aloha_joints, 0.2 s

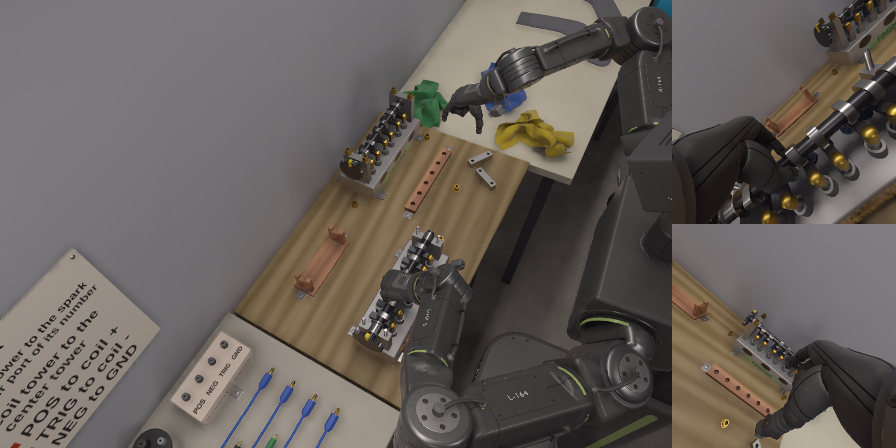R joints 139 68 -119 126 82 -75 62, 464 -259 269, -1 1 -100, 100 -9 -1, 50, tips 13 -3 105, 12 82 105, 6 36 62, -8 34 55, -18 32 50. L joints 117 48 -125 136 46 -65 97, 456 134 122, 9 -2 -100, -99 9 -9, 4, tips 13 -29 104, 13 -53 105, 6 -38 53, -9 -36 47, -18 -35 43. Torso joints 697. Base. Camera 275 560 1108, 33 -45 -83, -88 -46 -10
[2.036, 0.832, -2.186, 2.376, 0.796, -1.128, 1.697, 0.05, 0.013, -0.029, 0.104, 0.013, -0.053, 0.105, 0.006, -0.038, 0.053, -0.009, -0.036, 0.047, -0.018, -0.035, 0.043, 2.432, 1.179, -2.079, 2.192, 1.434, -1.314, 1.090, 0.62, 0.013, -0.003, 0.105, 0.012, 0.082, 0.105, 0.006, 0.036, 0.062, -0.008, 0.034, 0.055, -0.018, 0.032, 0.050, 0.697, 0.000, 0.000, 0.000]

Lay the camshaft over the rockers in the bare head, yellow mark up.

[2.032, 0.832, -2.187, 2.373, 0.792, -1.126, 1.696, 0.00, 0.013, -0.028, 0.104, 0.013, -0.054, 0.105, 0.006, -0.038, 0.053, -0.009, -0.036, 0.046, -0.018, -0.035, 0.043, 2.403, 1.273, -2.107, 2.264, 1.351, -1.301, 1.176, 0.74, 0.013, -0.011, 0.104, 0.013, 0.089, 0.104, 0.006, 0.036, 0.062, -0.008, 0.034, 0.055, -0.018, 0.032, 0.050, 0.697, 0.000, 0.000, 0.000]
